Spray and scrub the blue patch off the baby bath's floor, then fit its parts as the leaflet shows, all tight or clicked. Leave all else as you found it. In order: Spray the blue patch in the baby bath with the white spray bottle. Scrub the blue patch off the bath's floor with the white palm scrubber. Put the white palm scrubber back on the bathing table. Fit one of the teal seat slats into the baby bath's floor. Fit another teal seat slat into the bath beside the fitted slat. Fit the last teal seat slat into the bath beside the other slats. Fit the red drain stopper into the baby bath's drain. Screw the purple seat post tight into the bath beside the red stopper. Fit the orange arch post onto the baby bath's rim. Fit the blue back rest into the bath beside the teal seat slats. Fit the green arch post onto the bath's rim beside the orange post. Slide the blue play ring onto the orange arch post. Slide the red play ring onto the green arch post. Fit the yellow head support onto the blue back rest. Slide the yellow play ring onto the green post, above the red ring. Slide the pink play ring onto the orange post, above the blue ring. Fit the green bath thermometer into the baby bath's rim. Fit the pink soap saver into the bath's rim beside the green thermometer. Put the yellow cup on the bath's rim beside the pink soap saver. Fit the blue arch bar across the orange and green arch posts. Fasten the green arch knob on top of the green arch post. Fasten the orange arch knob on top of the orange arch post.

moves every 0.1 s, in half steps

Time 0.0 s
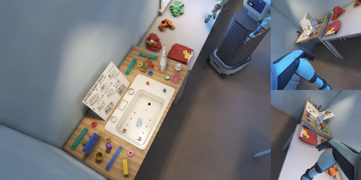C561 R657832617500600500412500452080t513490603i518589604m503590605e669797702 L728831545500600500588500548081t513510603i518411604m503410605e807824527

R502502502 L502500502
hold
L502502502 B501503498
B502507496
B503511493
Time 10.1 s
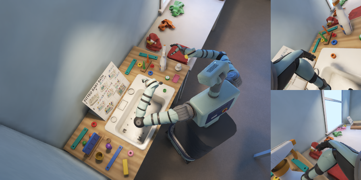C561 R555824522417555507507499600080t513491603i518588604m503589605e658828500 L500831436500600500552500415081t513510603i518411604m503410605e486824357

R494468433501516516500e437556470
R496484462500510508500e456536478
R499496487e481510492
hold
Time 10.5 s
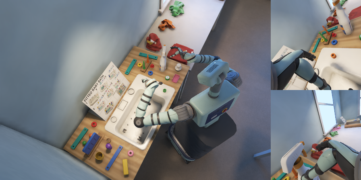C561 R553818511413547516518500598080t513491603i518588604m503589605e649836495 L500831436500600500552500415081t513510603i518411604m503410605e486824357

hold
hold
hold
R505502497
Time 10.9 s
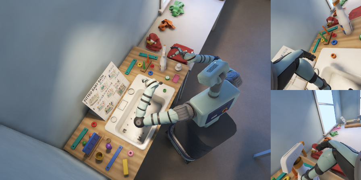C561 R553818511413547516518500598080t513491603i518588604m503589605e649836495 L500831436500600500552500415081t513510603i518411604m503410605e486824357

hold
R502502498
R502502498
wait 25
R484508499500502502500e475512491
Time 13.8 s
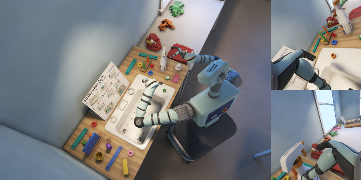C561 R553818511413547516518500598080t513491603i518588604m503589605e649837495 L500831436500600500552500415081t513510603i518411604m503410605e486824357

R463516500500504502500e452526477
R452522504e447530470
R451526508t500507501i500494501m500497500e452528467
R459524508t500509501i500492501m500495500
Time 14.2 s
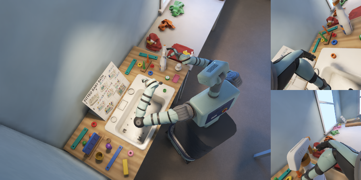C561 R543822512413547517519500598080t513492604i518587605m503588605e639843489 L500831436500600500552500415081t513510603i518411604m503410605e486824357

R471520504i500492501m500495500
R485512503t500506500i500494500m500495500
Rt500505500i500495500m500495500
Rt500506500i500495500m500495500
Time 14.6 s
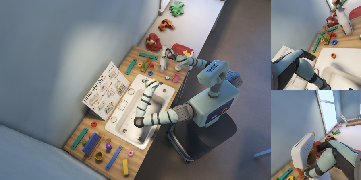C561 R538825513413547517519500598067t513500604i518578605m503583605e636843488 L500831436500600500552500415081t513510603i518411604m503410605e486824357

Rt500507500i500499500m500495500
Rt500506500i500501500m500495500
Rt500505500i500501500m500495500
Rt500505500m500495500
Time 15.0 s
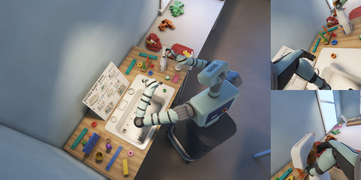C561 R538825513413546517519500598056t513508604i518578605m504576605e636843488 L500831436500600500552500415081t513510603i518411604m503410605e486824357

Rt500505500m500495500
Ri500499500m500495500
Rt500499500m500495500
Rm500495500
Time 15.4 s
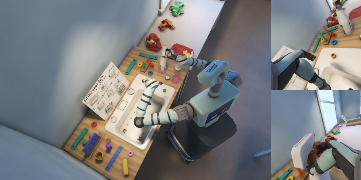C561 R538825512413546517519500598052t513510604i518579605m504571605e636843488 L500831436500600500552500415081t513510603i518411604m503410605e486824357

Rm500495500
Rm500495500
Rm500495500
Rm500495500
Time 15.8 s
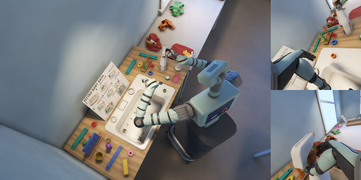C561 R538825513413546517519500598050t513509604i518578605m504564605e636843488 L500831436500600500552500415081t513510603i518411604m503410605e486824357

Rm500495500
Rm500495500
Rm500495500
Rm500495500
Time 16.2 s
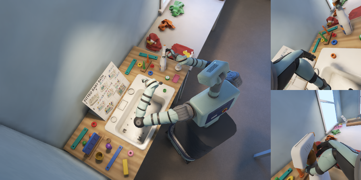C561 R538825513413546517519500598047t513508604i518578605m504559605e636843488 L500831436500600500552500415081t513510603i518411604m503410605e486824357

Rm500495500
Rm500495500
Rm500495500
Rm500495500
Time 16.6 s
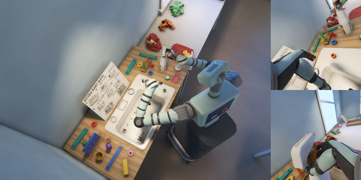C561 R538825513413546517519500598044t513509604i518578605m504553605e636843488 L500831436500600500552500415081t513510603i518411604m503410605e486824357

Rm500495500
Rm500495500
Rm500495500
Rt500504500i500497500m500499499
Rt500510500i500493501m500497498
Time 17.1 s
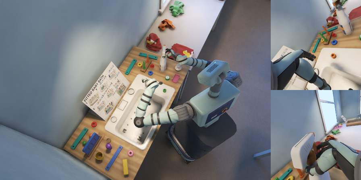C561 R539825513413546517520500598042t513508604i518578605m504548606e636843488 L500831436500600500552500415081t513510603i518411604m503410605e486824357

Rt501517498i500489501m500496497
Rt501518497i500488500m500494497
Ri500488500m500493497
Rt501517497
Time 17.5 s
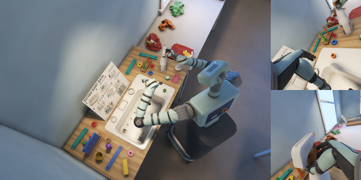C561 R538825512413546517519500598037t513511604i517574605m503548605e636843488 L500831436500600500552500415081t513510603i518411604m503410605e486824357

hold
R504498501i500492500m501492497
hold
R504500501500500500500
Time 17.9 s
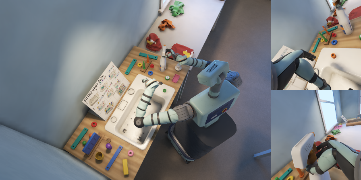C561 R538825513413547517519500598036t513511604i517573605m504548606e636843488 L500831436500600500552500415081t513510603i518411604m503410605e486824357

hold
hold
R503472495500498500500 L484494486
R505448487500494500500 L464486476
R506446464500484502500 L448478464e506504471
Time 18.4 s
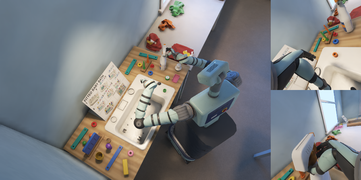C561 R539820512413547515518500598036t510511604i517573606m504548606e634842489 L496829434500600500552500415081t513510603i518411604m503410605e486824353

R506452442500472502500 L440474456e507508467
R506462434502466500500e511482515 L434474453e508506473
R506474432500464500500t506517498e514486513 L434474455e507504479
R506480434500464500500e510488510 L444478464e503500486
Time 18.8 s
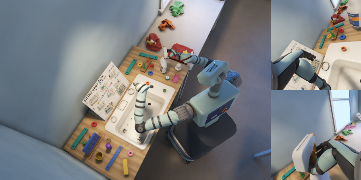C561 R539812497412547494494500600036t510511604i517573606m504548606e636839491 L481823425501600500552500415081t513510603i518411604m503410605e488826346

R504480435500464500500e506490509 L457482470e502498492
R504480433500464502500e504488509 L477490483e498496498
R504482431500464502500 L495498493
R504486431498462500500
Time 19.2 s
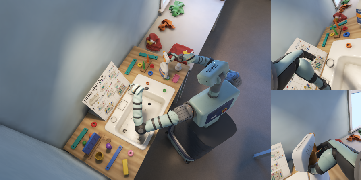C561 R539808482416547471467500594036t511511604i517573606m504548606e637837492 L474821421500600500552500415081t513510603i518411604m503410605e489826345

R504486431498462500500
R503490431500464500500t506518497m500493496
R503494431500464502500
R503496431500464502500
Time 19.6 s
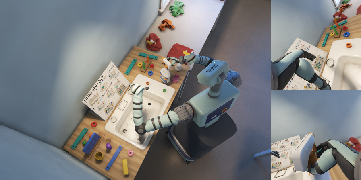C561 R539807466428547449442500582036t511511604i517573606m504548606e636836492 L474821421500600500552500415081t513510603i518411604m503410605e489826345

R503496431500464500500
R503498429498464500500
R501498429498464500500
R501500431500464500500
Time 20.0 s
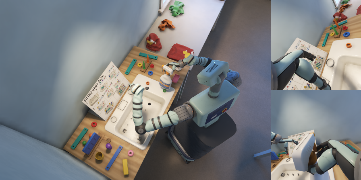C561 R539806450445547431422500563036t512512604i517573606m504548606e632836491 L474821421500600500552500415081t513510603i518411604m503410605e489826345

R501500431500464500500
R501502431498464502500
R501506431498464502500
R501508431500464500500e466506476
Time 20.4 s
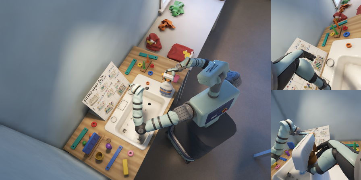C561 R539807434465547419408500539036t512512604i517573606m504548606e626836488 L474821421500600500552500415081t513510603i518411604m503410605e489826345

R501512431500464500500e465506474
R501514431500466500500e469498481
R502516433500466500500e473480494
R502518433500464500500e475468501
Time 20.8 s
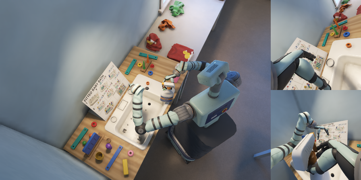C561 R539811418489547413401500513036t512512604i517573606m504548606e619835484 L474821421500600500552500415081t513510603i518411604m503410605e489826345

R500520433498466500500e472464498
R500520433500466500500t506517497m500493497e467464493
R500518434500466500500e462468486
R499514447500472500500e466480478
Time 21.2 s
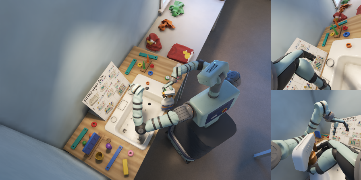C561 R539816402513547413401500486036t512512604i517573606m504548606e612829482 L474821421500600500552500415081t513510603i518411604m503410605e489826345

R500510461500480500500e472494478
R502506480500490500500e484498486
R505502495
hold
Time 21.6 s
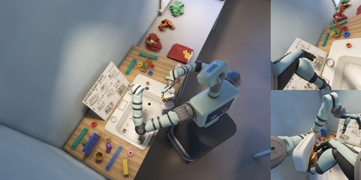C561 R539818397521547414403500476036t513512604i517573606m504548606e609829479 L474821421500600500552500415081t513510603i518411604m503410605e489826345

R504498501
hold
L502500498
hold
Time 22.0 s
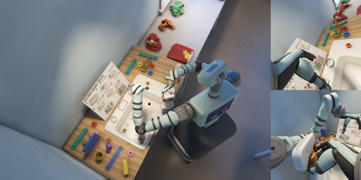C561 R539818397521547414403500476036t513512604i517573606m504548606e608828479 L474821421500600500552500415081t513510603i518411604m503410605e489826345

L507500497
hold
hold
hold
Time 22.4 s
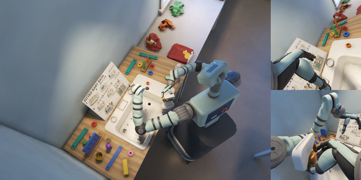C561 R539818397521547414403500477036t513512604i517573606m504548606e609829479 L475821421500600500552500415081t513510603i518411604m503410605e489826345

Rt505529492i501484498m500489495
Rt507545481i500472494m501484491
Rt507549477i500469493m501481490
Rt508550474i501471492m503476488
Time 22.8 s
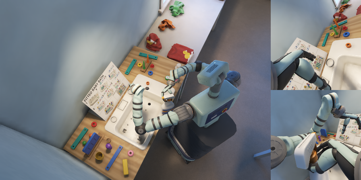C561 R539818397521547414403500477028t514516604i516564605m501550606e609828479 L475821421500600500552500415081t513510603i518411604m503410605e489826345

Rm504473487
Rt506549473m503472485
hold
hold
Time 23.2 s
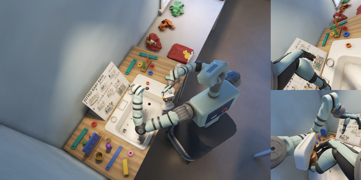C561 R539818397521547414403500477028t513515605i518562605m503549608e609828479 L475821421500600500552500415081t513510603i518411604m503410605e489826345

R504474509500504500500t506546478i499481494m502478489
R504454521500510500500t506540484i499486497m501481491
R505462544500520500500t505534488i499491498m501483492
R509476563498530500500t505530491i501492499m501484493
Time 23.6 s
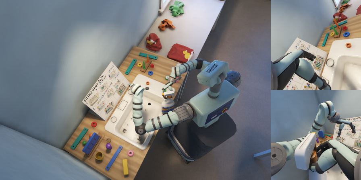C561 R539812400516547413402500482029t513515605i517563605m504550608e611823483 L475821420500600500552500415081t513510603i518411604m503410605e489826345

R509486572498534500500t503527492i501494498 L504500501
R507494573500534500500t503525494i501494499m500484493
R507498573500534500500t503524494i501494499m502485494
R507498571500534500500t504524494e547500527
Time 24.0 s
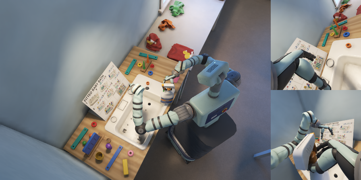C561 R539810417493547412400500508032t513513605i517567605m502549608e623821492 L475821421500600500552500415081t513510603i518411604m503410605e489826345

R506498569500534500500t504524495m501485493e544500522
R506498569500534500500t504523495i500492499m500484492
R507498571500536500500
R507500573500536500500m502486493
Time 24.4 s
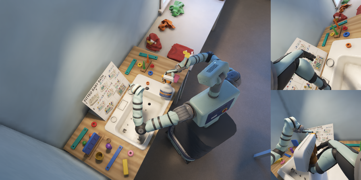C561 R539809435466547418408500538034t512512605i517569605m500547607e633822497 L475821421500600500552500415081t513510603i518411604m503410605e489826345

R507498571500534500500i501491499m504488494
R508498569500534500500
R506500567500534500500
R506498569500536500500
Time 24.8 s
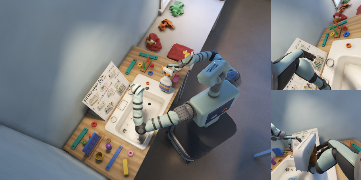C561 R539810452446546430421500561034t513512605i517569605m502547607e641822499 L475821421500600500552500415081t513510603i518411604m503410605e489826345

R506498569500536500500
R506500569500534498500
R506498569500534498500
R506498569500536500500t503524495m502487494
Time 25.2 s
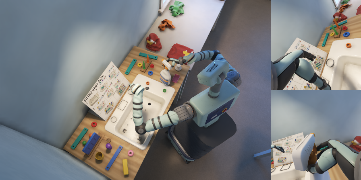C561 R539810468429547447440501580034t513512605i517569605m502547607e645822500 L475821421500600500552500415081t513510603i518411604m503410605e489826345

R504498566500536500500
R504498566500534500500
R506498569502534500500
R506500569502536500500
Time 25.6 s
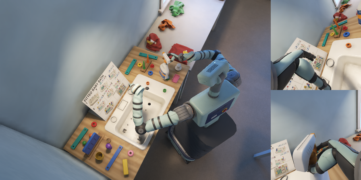C561 R539810482419547465460501592034t511512605i517569605m501547607e647822500 L475821421500600500552500415081t513510603i518411604m503410605e489826345

R504502566500536500500
R503506562500536500500
R502514558500536500500
R503522554500534498500m503486493
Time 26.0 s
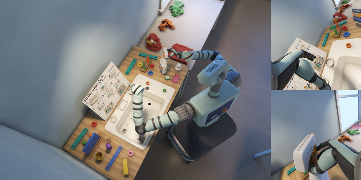C561 R539811498412547488487500599034t511512605i517569605m501547607e644824500 L475821421500600500552500415081t513510603i518411604m503410605e489826345

R504532550500534498500e471540482
R503538544500534500500e464562468
R501536533500528500500e466558466
R502528521500522500500e472544469
